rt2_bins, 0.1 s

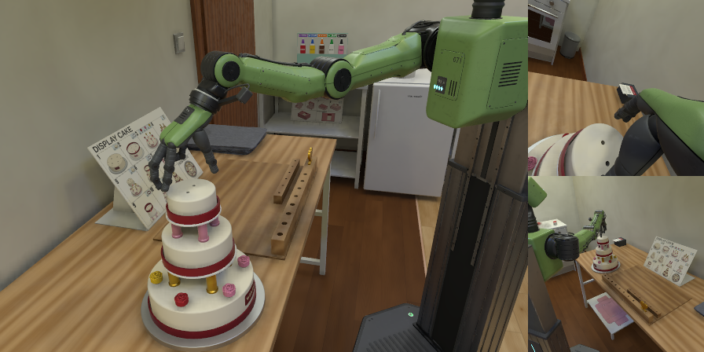R 768 16 332, 0 1 -100, 96 28 0, 96, tips 15 -12 123, 23 101 126, 6 106 125, -10 40 66. Base. Camera 862 739 676, -30 -85 -44, -94 34 -3

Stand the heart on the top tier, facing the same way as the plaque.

0 128 128 133 128 128 128 0 128 128 128 128 128 128 128 128 128 128 128 128 128 128 128
